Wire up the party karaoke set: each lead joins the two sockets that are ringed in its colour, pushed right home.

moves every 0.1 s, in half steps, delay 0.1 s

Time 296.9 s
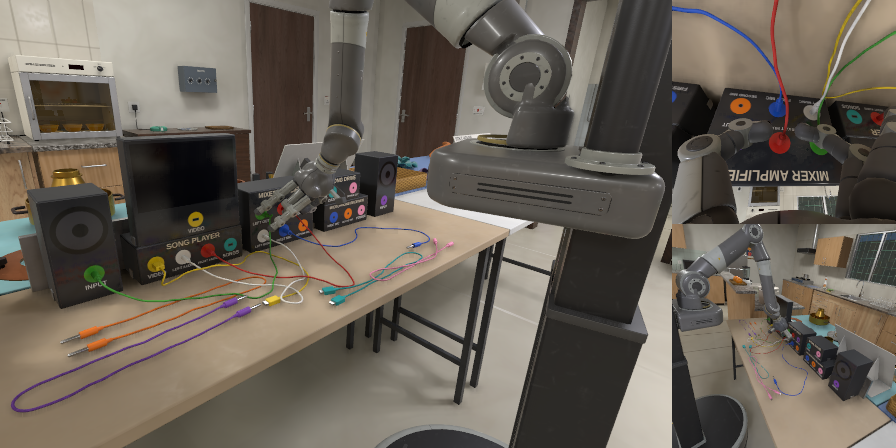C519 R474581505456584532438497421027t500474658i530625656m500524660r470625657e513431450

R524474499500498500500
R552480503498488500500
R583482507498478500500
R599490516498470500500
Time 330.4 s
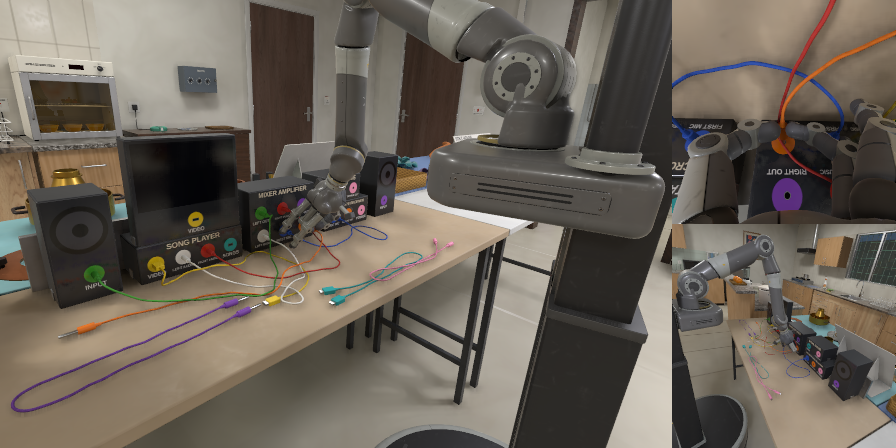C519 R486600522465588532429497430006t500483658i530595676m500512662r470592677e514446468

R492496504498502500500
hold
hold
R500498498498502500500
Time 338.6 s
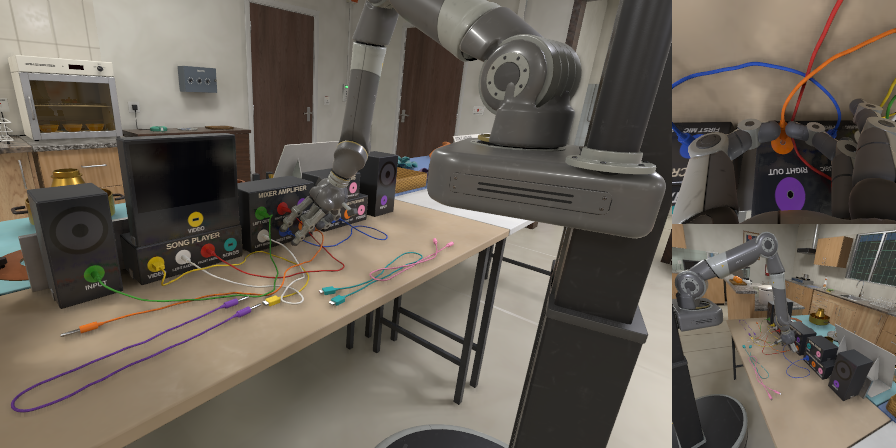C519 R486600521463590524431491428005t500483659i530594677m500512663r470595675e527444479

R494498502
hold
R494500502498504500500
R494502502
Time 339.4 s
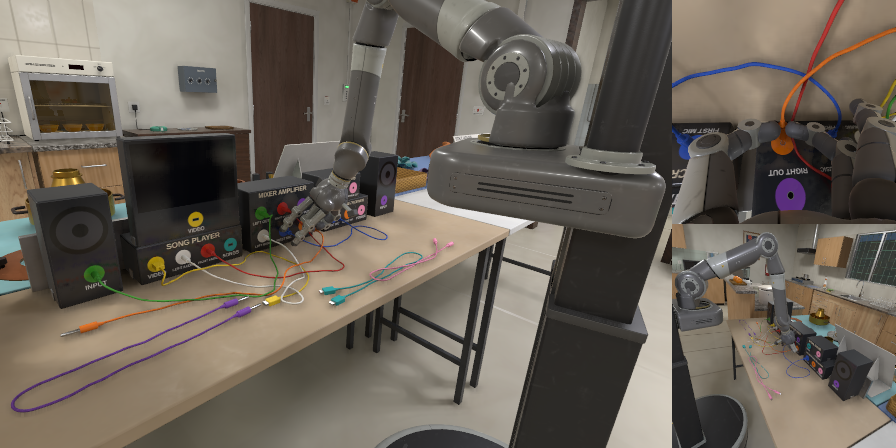C519 R486600521462589524431490428005t500483659i530594677m500512663r470596675e527444479

hold
hold
hold
R494498506498504500500
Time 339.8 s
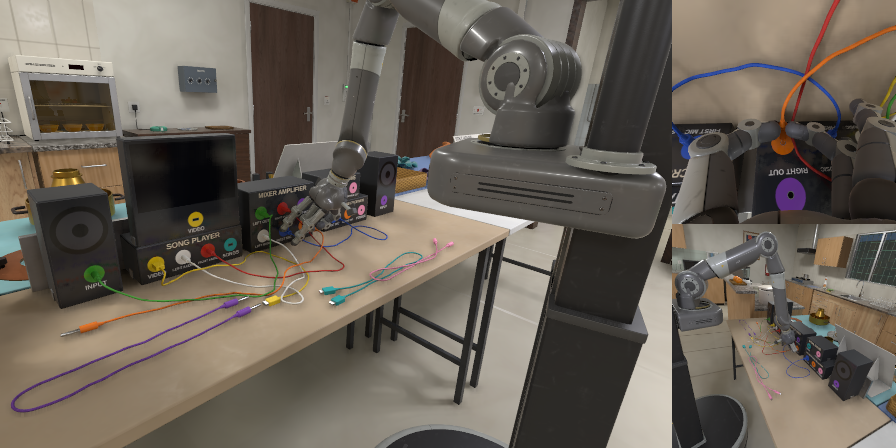C519 R486600521464590523430490429005t500483659i530594677m500512663r470595676e527444478

R496500506500502500500
hold
R496498504
hold
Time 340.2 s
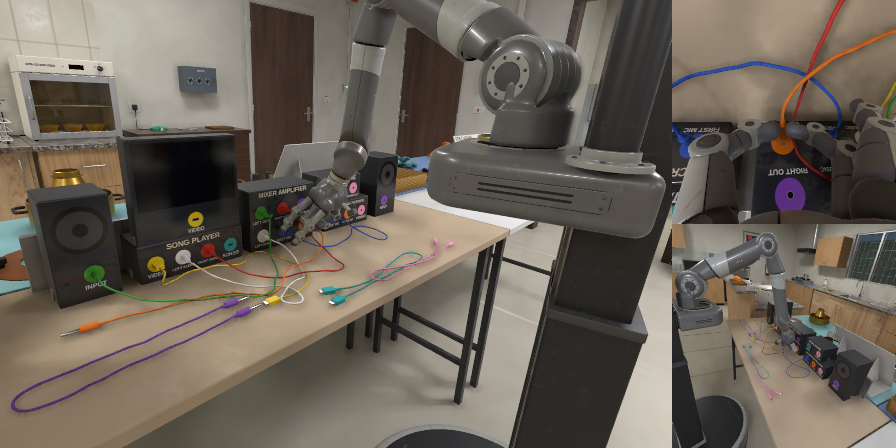C519 R486600521463590524431491428005t500483659i530594677m500512663r470595675e527444478

R494498502
R494500502
hold
R496500504
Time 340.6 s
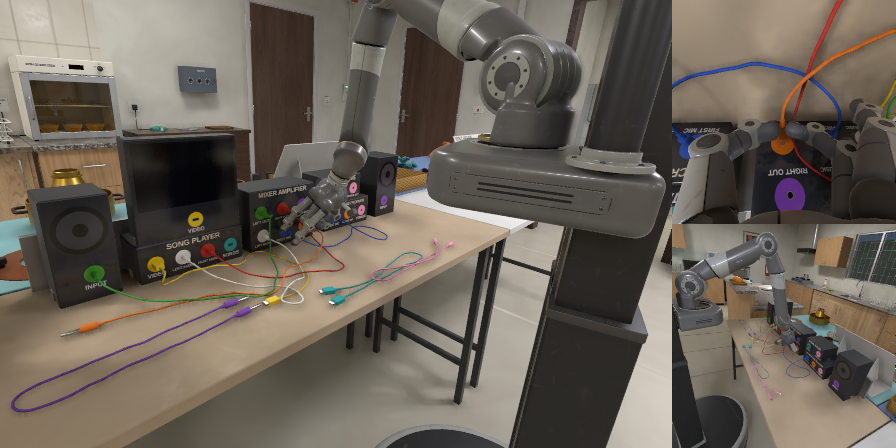C519 R486600521463590524431491428005t500483659i530594677m500512663r470596675e527444478

hold
R494498504496508498500
R492496502494510498500
R492494504
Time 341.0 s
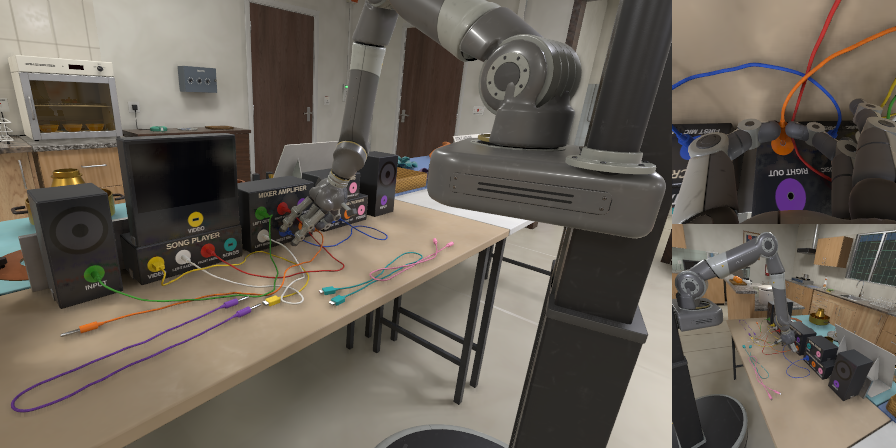C519 R486600521464590523430490429005t500483659i530594677m500512663r470595676e527444478

R492496506496506498500
hold
R492496504
hold
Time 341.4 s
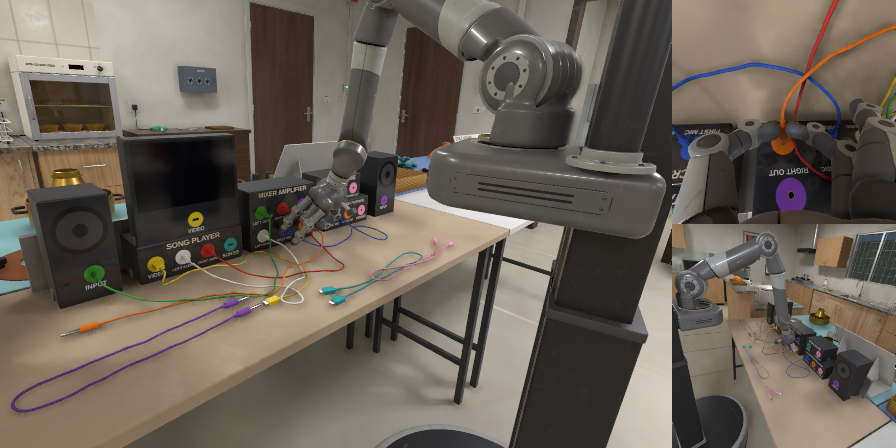C519 R486600521464590523430490429005t500483659i530594677m500512663r470595676e528444479

R494500500498508500500
R496502500500508502500
R496502502502506502500
R496500504502502502500
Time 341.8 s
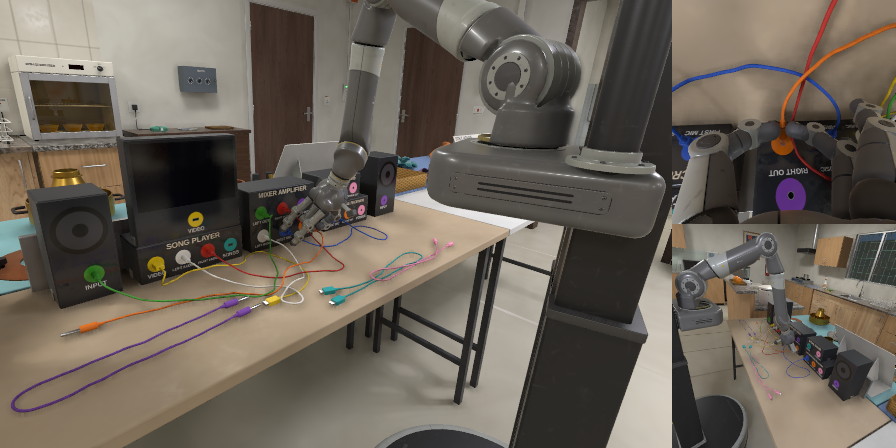C519 R486600521463589525429490430005t500483659i530594677m500512663r470595676e526444478

R496500506500502502500
R496500506500502502500
R494500506
hold
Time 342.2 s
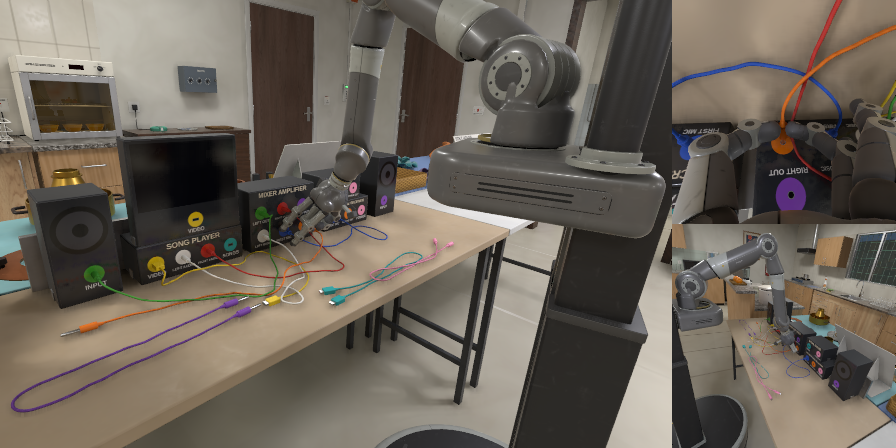C519 R486600522460588526430490429005t500483659i530594677m500512663r470595676e525445477

hold
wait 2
R498500502498502500500t500521485i500503498m500465472r500502500
R500500500500502500500t500512492i500515492m500480485r500512494
R500500500500502500500t500500498i500524485m500499495r500521488
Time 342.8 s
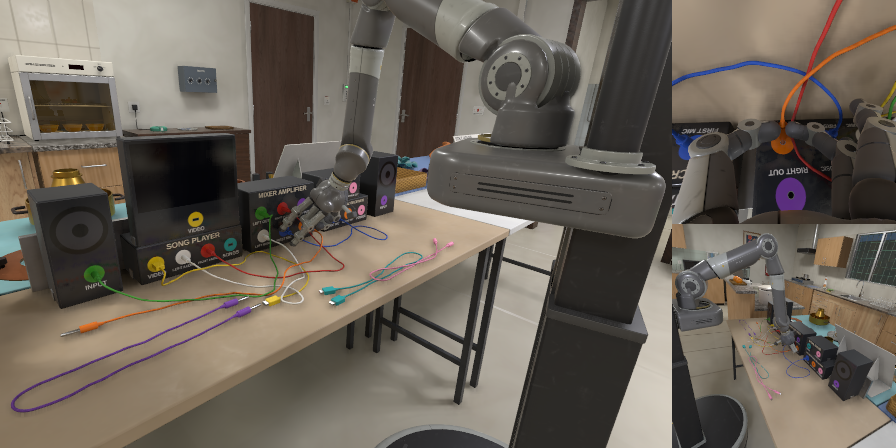C519 R486601522460588526431489429005t500483659i530595676m500512663r470596675e525445478

R500500498500502500500t500496499i500521486m500507497r500516490
R500500492506494502500t500495499i500515489m500507497r500519486
R499502486512486505500t500495500i500509493m500507500r500519484
R499504484516482507500t500498500m500503500r500521482
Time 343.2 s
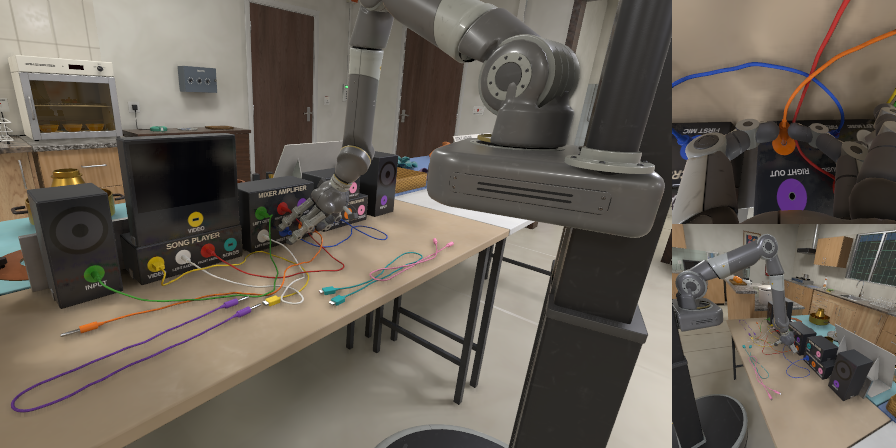C519 R486601522459587527432491427013t500481658i530619661m500517659r470612667e523446477

R504506492518484507500i500503498r500510491e467522486
Rm500499500r500499501
R500502498504498502500r500495505
R500500500r500495505
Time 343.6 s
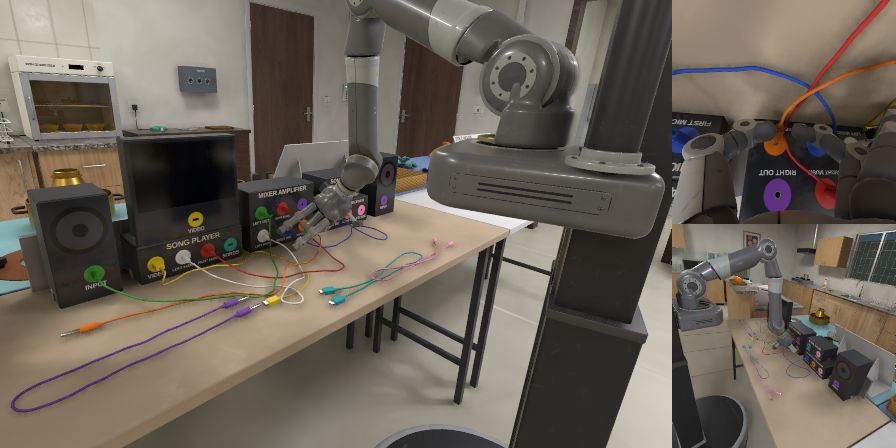C519 R486602520452582532441496420018t500479658i530625657m500519660r470630652e517449474

Rt500504500m500497500
Rt500505500m500496500
Rt500501500m500496500
Rt500498500m500496500
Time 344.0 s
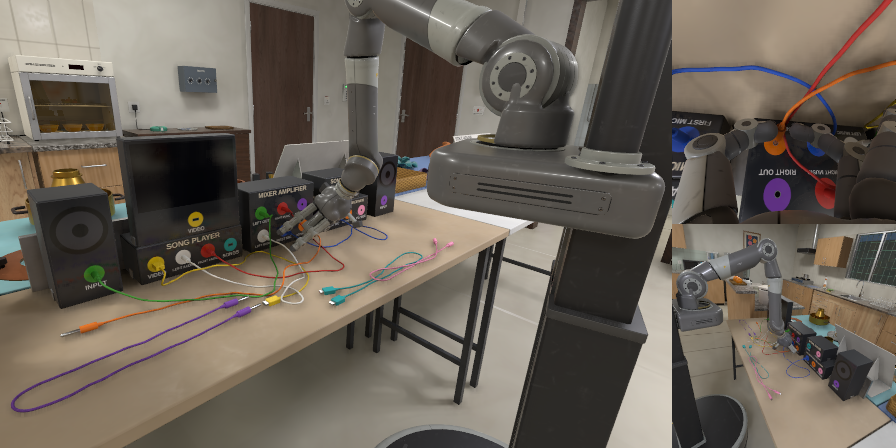C519 R486602520452582532441497420012t500481658i530625657m500517660r470625656e517450474

Rm500496500
Rm500496500
Rm500496500
Rm500496500
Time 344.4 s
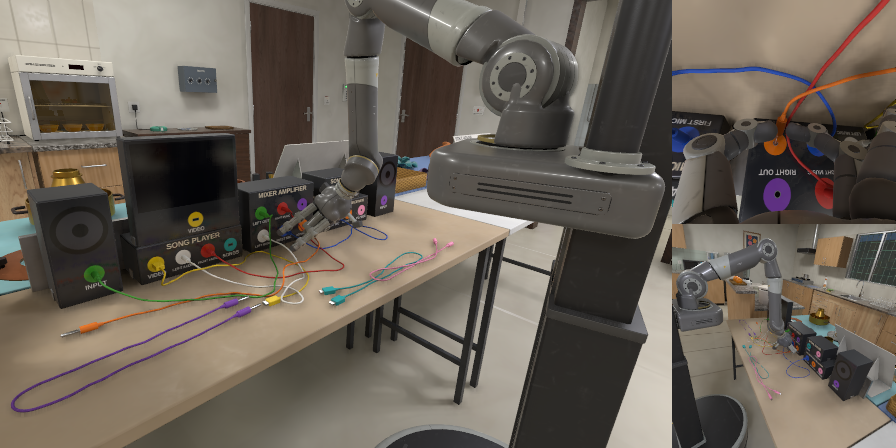C519 R486602520452582532441497420009t500479658i530625657m500512660r470625657e517450474

Rt500501500m500499500
Rt500507497i500498502m500493496r500497502
Rt500504500i500499500m500497500r500499500
Rt500505500r500501499
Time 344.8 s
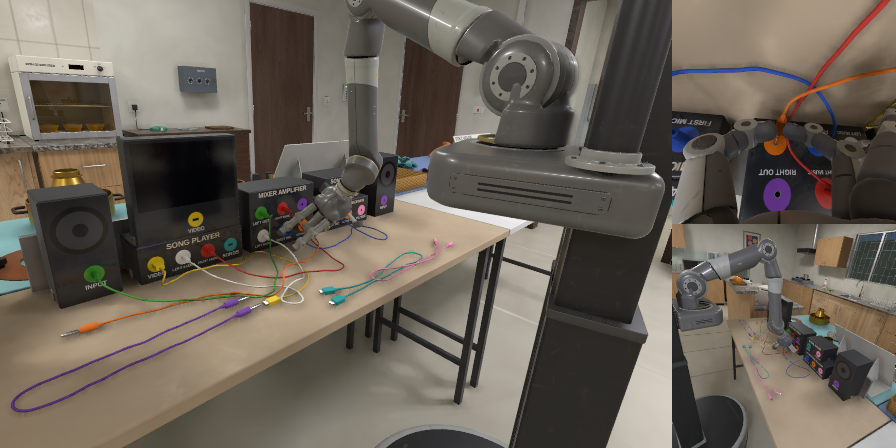C519 R486602520452582532441497420004t500481657i530625657m500508659r470624658e517450474

Rt500504501i500501499m500501502
R496500500t500505501
R494500502t500505500
R496500504t500505500
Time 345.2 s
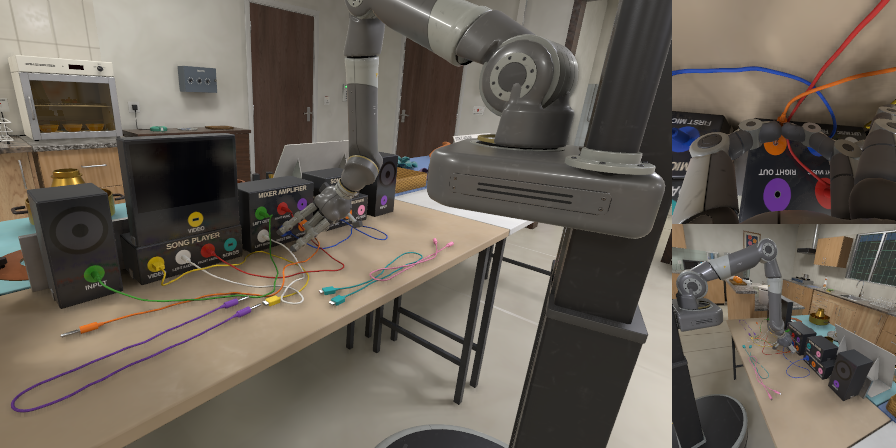C519 R486602520452582532441497420000t500486658i530621660m500507660r470625656e517450474

R498500508t500502498i500499500m500496498r500495504
R498502508i500497502r500493506
R496502506i500497502r500493506
R494502502i500499500r500493505
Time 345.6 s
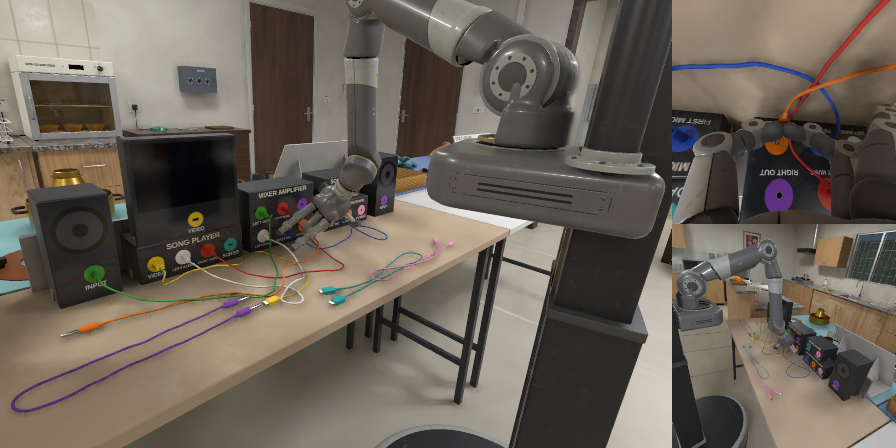C519 R485602521452582532441497420000t500488658i530618663m500507660r470621660e517450475

R492500500t500502499r500492506
R494498502m500497499
R494498504i500505497
R496498506t500509495m500485491r500499501
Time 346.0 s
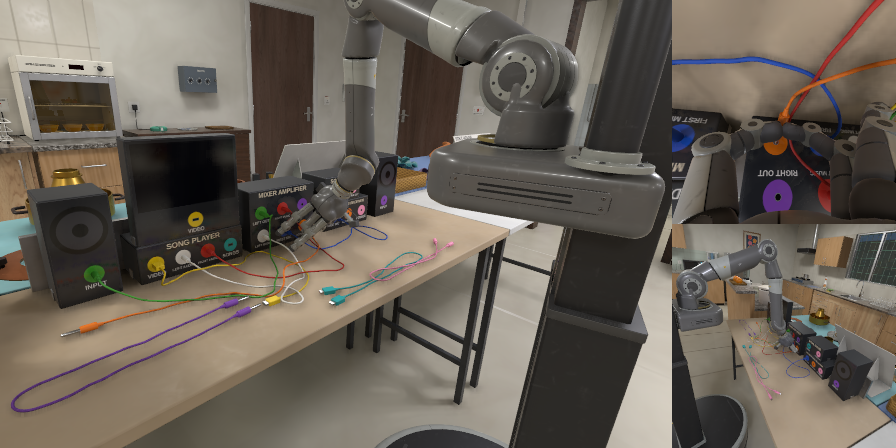C519 R484602522452582532441497420000t500487658i530612668m500507660r470613666e517450474

R498498506t500517489i500503498m500474481r500497502
R498500506t500521485i500496503m500469474r500494504
R496502506i500492505r500493505
R494502504t500520486i500493505m500470475r500492504
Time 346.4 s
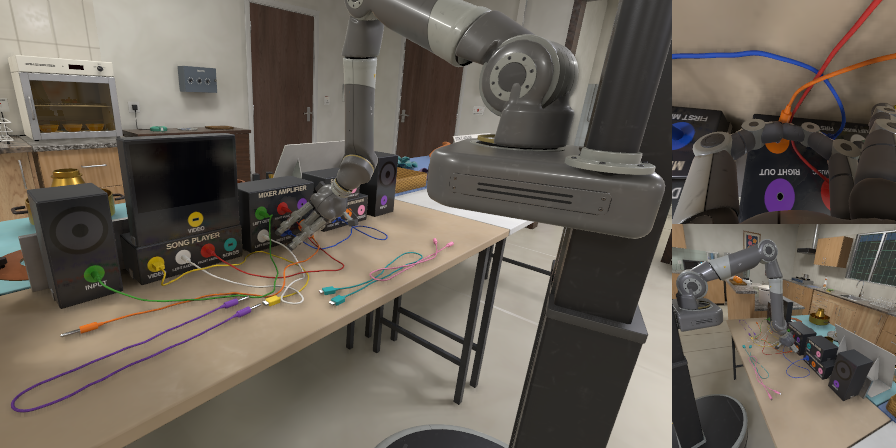C519 R483602523452582532441497420000t500489657i530615665m500505659r470609669e517450475

R494500502i500494504r500495503
Ri500493504m500469475r500496502
Ri500496502r500495502
Ri500497502r500496502
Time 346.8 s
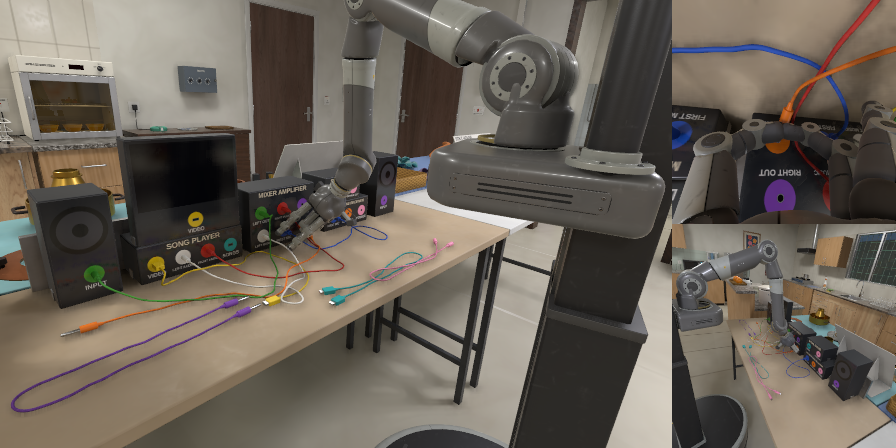C519 R482602524452581532441497420000t500489657i530606671m500505659r470602673e517451475

Ri500496502r500496502
Ri500496502r500496501
Ri500498501r500497501
R500500500i500498501r500498501
